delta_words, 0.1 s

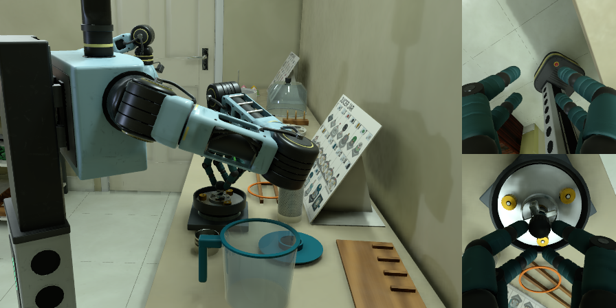R -4 420 1083, 3 100 4, -77 0 63, 25, tips 19 -19 130, 19 22 131, -19 11 129, -19 -10 128. L -270 306 1442, 0 100 0, 85 0 -53, 42, tips 18 29 131, 19 -29 131, -19 -29 131, -19 29 131. Base. Camera 521, 1 31 95, 100 -2 0

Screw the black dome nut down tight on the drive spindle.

R left 2 up 1 tipaway 0 open 10t500495500i500505500m500510502r500489502 L left 1 tipaway 0 open 1t500500500i500500500m500499500 B500500500
